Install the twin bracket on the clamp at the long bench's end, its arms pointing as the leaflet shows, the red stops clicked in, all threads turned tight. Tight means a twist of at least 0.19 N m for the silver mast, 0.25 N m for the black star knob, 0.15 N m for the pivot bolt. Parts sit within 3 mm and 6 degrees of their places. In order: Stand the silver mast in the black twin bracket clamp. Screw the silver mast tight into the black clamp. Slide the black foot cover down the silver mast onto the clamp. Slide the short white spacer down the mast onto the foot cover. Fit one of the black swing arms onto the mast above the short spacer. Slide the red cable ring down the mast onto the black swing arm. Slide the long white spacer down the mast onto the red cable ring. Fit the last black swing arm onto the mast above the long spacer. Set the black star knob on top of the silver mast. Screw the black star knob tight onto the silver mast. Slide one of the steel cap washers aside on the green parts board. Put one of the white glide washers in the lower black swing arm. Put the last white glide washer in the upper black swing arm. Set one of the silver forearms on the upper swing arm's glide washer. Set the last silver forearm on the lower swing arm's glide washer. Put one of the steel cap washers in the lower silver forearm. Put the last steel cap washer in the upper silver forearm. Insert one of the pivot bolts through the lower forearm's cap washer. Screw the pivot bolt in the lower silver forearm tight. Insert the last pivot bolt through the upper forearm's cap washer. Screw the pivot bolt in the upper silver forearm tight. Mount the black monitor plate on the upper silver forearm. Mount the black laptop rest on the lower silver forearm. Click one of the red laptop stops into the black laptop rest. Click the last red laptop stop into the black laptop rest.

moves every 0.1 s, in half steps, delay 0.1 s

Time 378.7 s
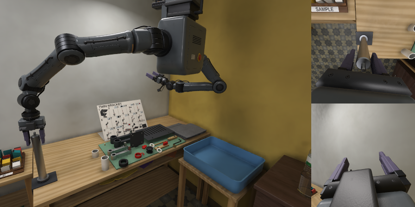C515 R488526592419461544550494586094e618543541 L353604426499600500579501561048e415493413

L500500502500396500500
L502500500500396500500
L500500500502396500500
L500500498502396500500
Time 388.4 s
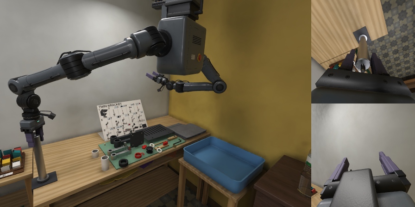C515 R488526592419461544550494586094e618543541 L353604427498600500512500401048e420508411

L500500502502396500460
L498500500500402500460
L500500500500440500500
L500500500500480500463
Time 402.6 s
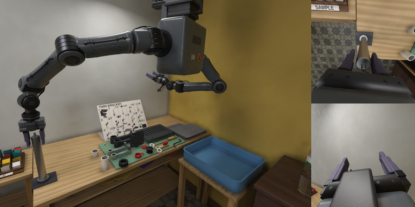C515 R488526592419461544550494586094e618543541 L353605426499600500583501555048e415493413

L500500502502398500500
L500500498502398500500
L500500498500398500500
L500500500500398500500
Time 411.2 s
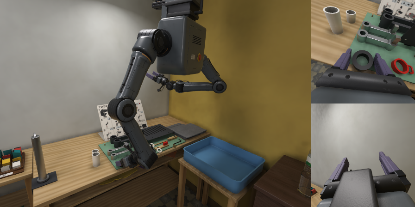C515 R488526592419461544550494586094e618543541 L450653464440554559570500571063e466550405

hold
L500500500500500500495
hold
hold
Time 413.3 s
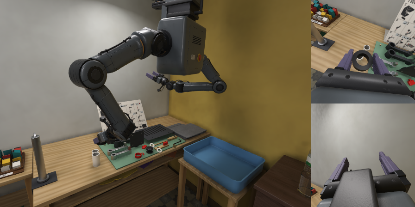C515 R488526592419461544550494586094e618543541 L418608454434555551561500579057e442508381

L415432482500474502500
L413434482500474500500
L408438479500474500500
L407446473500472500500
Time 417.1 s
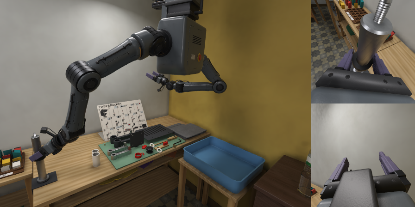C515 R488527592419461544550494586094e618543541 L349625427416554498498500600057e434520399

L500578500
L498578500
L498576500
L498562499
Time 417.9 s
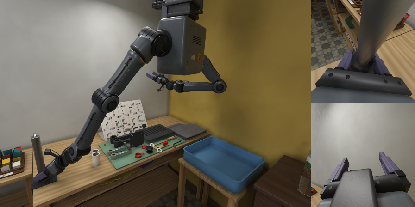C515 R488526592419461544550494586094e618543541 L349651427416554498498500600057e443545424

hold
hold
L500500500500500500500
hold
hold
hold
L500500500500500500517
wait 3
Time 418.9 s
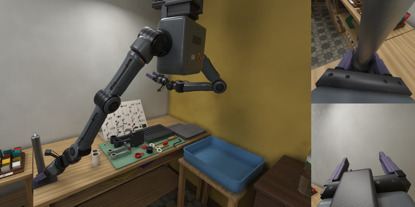C515 R488526592419461544550494586094e618543541 L349651427416554498498500600057e445547427

hold
hold
hold
hold
L516492500
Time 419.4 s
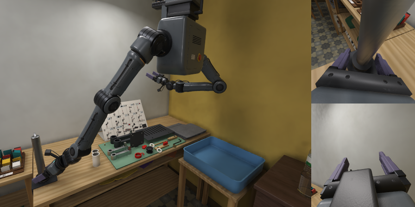C515 R488526592419461544550494586094e618543541 L349651427416554498498500600074e445547427

L535484502
L546478501
L553478516500504500500
L557480538500508500486
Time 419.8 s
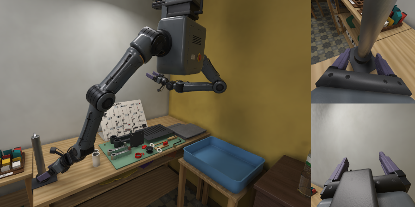C515 R488526592419461544550494586094e618543541 L359647429416554499499500600074e441538411

L558484562500512500500
L559488582500516500500
L557490591500516500500
L553490592500516500500
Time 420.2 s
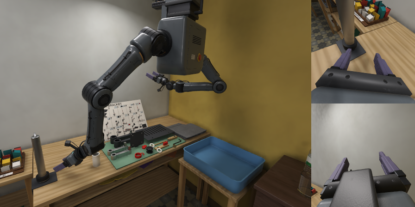C515 R488527592419461544550494586094e618543541 L372644444416555507509501600060e440536408

L554492594500518500500
L553492592500518502500e496508524
L555494589502516501500
L555494591502516500500
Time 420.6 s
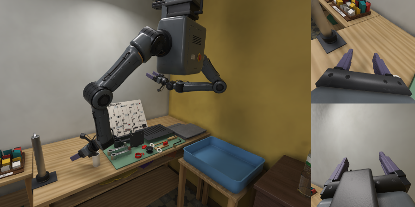C515 R488526592419461544550494586094e618543541 L384642465418554518522500598060e440538413

L559492589500516500500
L557492581500514500500
L550494568500514500500
L534494547500510500500
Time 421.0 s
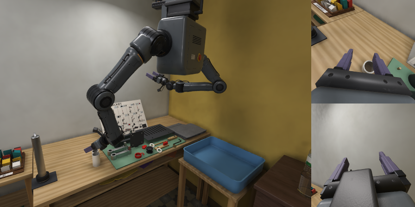C515 R488526592419461544550494586094e618543541 L396641481420555526531500595060e440541418

L516496523
hold
hold
hold
hold
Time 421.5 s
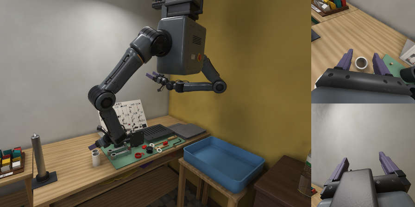C515 R488526592419461544550494586094e618543541 L399640485421554528534500594060e441542420

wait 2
L496528501
L495554503
L499554504
L500538500
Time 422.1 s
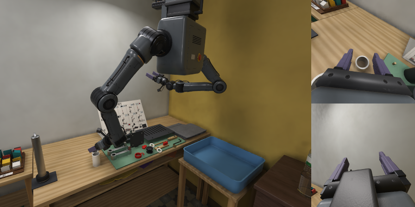C515 R488527592419461544550494586094e618543541 L398646485421554529534500594060e443545423

L500520498
hold
hold
hold
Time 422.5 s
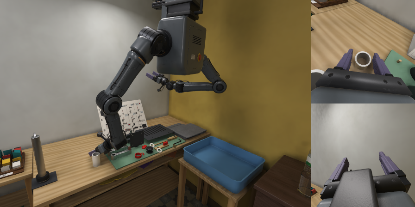C515 R488526592419461544550494586094e618543541 L398651485421554529534500594060e446548426

L500500500500500500495
hold
L500500500500500500495
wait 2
L500500500500500500495
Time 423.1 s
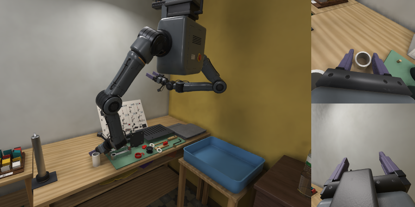C515 R488526592419461544550494586094e618543541 L398651485421554528534500594055e446548426

hold
L500500500500500500495
hold
L500500500500500500495
hold
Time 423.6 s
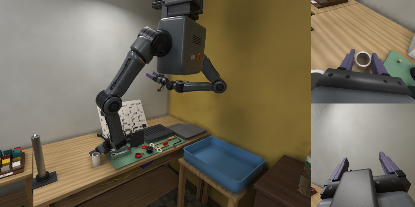C515 R488526592419461544550494586094e618543541 L398651485421554528534500594045e446548426

L500500500500500500495
hold
L500500500500500500495
hold
L500500500500500500495
L500500500500500500504
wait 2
L494468493500498500500e475478481
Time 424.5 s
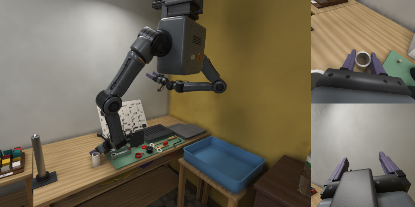C515 R488526592419461544550494586094e618543541 L398651485421554528534500594043e446548426

L485438481500496500500
L470420462500494500500
L463416451500492500500
L458412446500490500500
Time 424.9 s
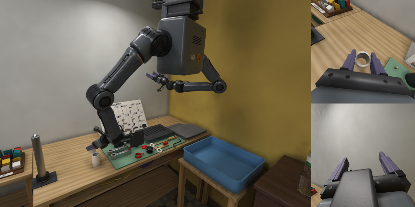C515 R488526592419461544550494586094e618543541 L394638480420555525531500595043e440540418

L458412446500488500500
L458412446500488502500
L458414446500488502500
L458414445500490500500
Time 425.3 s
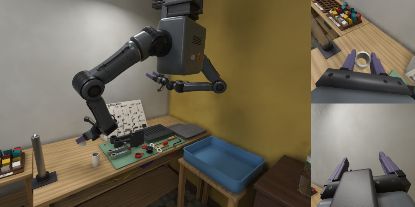C515 R488526592419461544550494586094e618543541 L384616467418554517521500598043e434522401

L459416440500490500500
L459418440500490500500
L460418438500488500500
L459420434500488500500
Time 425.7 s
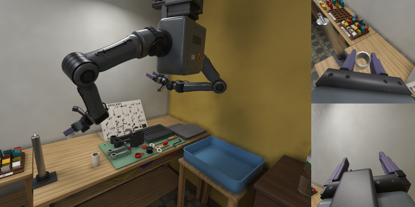C515 R488526592419461544550494586094e618543541 L376600455417555512514500599043e434510391

L460424431500490500500
L458428428500490500500
L454436423500490500500
L445450427500490500500
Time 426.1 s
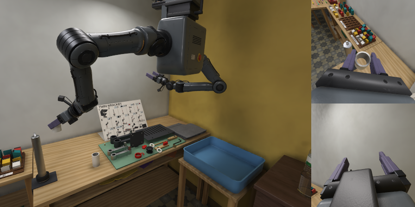C515 R488526592419461544550494586094e618543541 L365582437416554504505501600043e440489378

L437466435500490500500
L433488455500490500500
L440504474500492500500
L465506490
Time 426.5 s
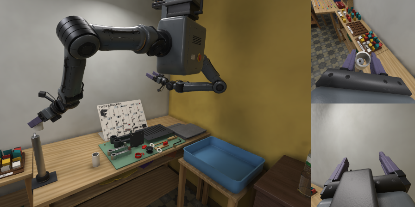C515 R488527592419461544550494586094e618543541 L352578427416554499499500600043e441486376

L489502497
hold
hold
hold
hold
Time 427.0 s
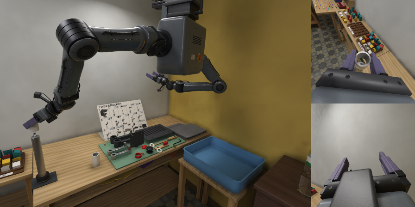C515 R488526592419461544550494586094e618543541 L349578426416554498498500600043e440487377

hold
L500520502
L499538504
L501538504
L502528500
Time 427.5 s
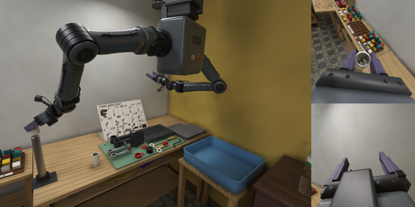C515 R488526592419461544550494586094e618543541 L349583427416555498498500600043e439490379

L500522500
L500518500
L500510500
L500504500
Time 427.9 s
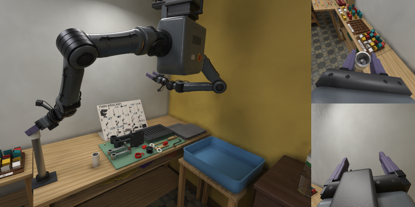C515 R488526592419461544550494586094e618543541 L349588427416554498498500600043e438493381

hold
hold
L500534500e487516515
L500568500
L499580502500498500500
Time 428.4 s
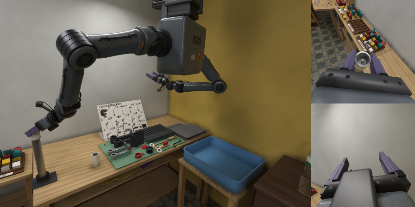C515 R488527592419461544550494586094e618543541 L349591427416555498498500600043e436495382

L500582500
L500584500
L500584502
L500584502
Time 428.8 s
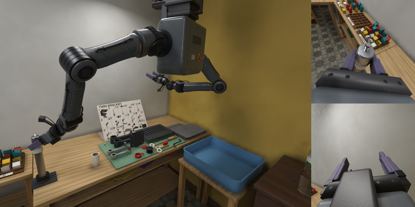C515 R488526592419461544550494586094e618543541 L349609427416555497497500600043e433507390

L500582500
L500582500
L500582500
L500572502
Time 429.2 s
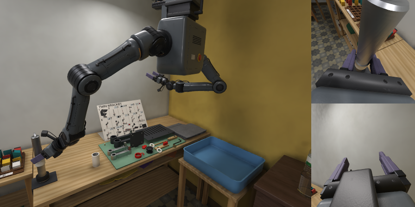C515 R488527592419461544550494586094e618543541 L349628427416555497497500600043e433522401

L500556502
L500538500
L500524500
L500512500
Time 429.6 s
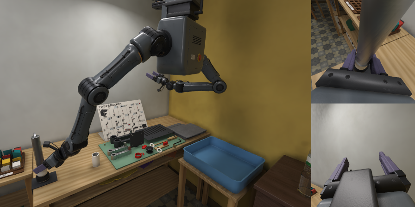C515 R488526592419461544550494586094e618543541 L349641427416555497497500600043e436533411

hold
hold
L500500500
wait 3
L500500500500500500517
hold
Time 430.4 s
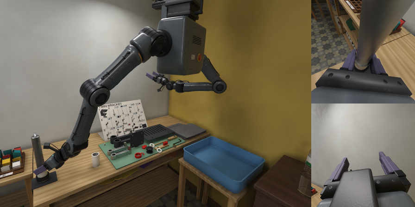C515 R488527592419461544550494586094e618543541 L349642427416555497497500600043e437535412

hold
hold
L500500500
hold
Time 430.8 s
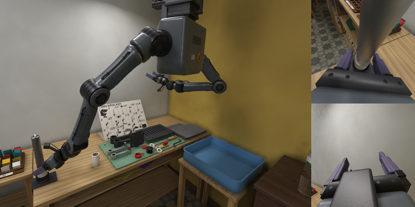C515 R488526592419461544550494586094e618543541 L349642427416555497497500600060e437535412

hold
L523486501
L546470501
L557460498
L558458502
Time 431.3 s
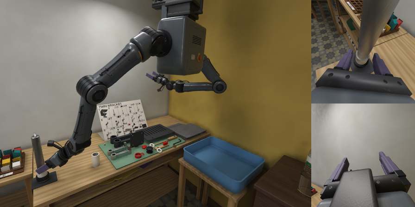C515 R488527592419461544550494586094e618543541 L356638427416555497497500600060e436530406

L552462504
L542470502
L523484501
hold
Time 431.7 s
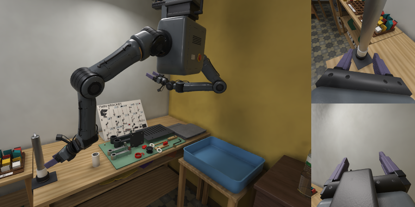C515 R488526592419461544550494586094e618543541 L366630427416555497497500600060e436522397

hold
hold
L500500500
L503500505500502498500
L514508525499508496500
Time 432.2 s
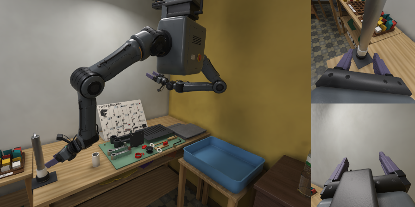C515 R488526592419461544550494586094e618543541 L367630427416555497497500600060e436522397

L534522564498520492500
L562536608497532486500e506524517
L585538644494544485500e511532520
L608534671497554486500e514540525
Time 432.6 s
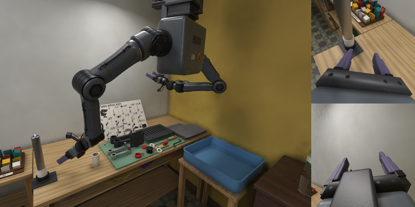C515 R488526592419461544550494586094e618543541 L377636445422561511516502599060e437524399

L624522688500560490500e517542529
L636504691502564493500e519542528
L638486684504562499500e521542528
L629470666507556504500e523540527
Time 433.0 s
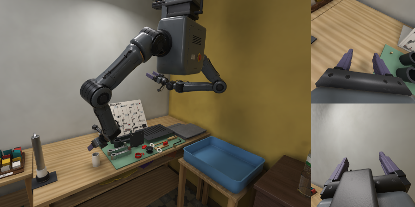C515 R488527592419461544550494586094e618543541 L405639485439566543558501581060e440534405

L613460641512548507500e522532523
L590460608511538510500e517524520
L561468572508526508500e514518513
L532482537505514505500
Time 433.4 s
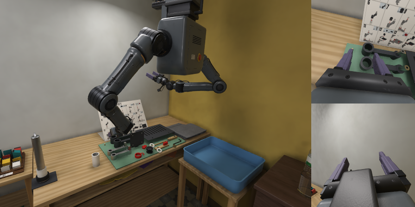C515 R488526592419461544550494586094e618543541 L429630515454558567582500557060e446542411

L509494510
L500498502502502500500
hold
hold
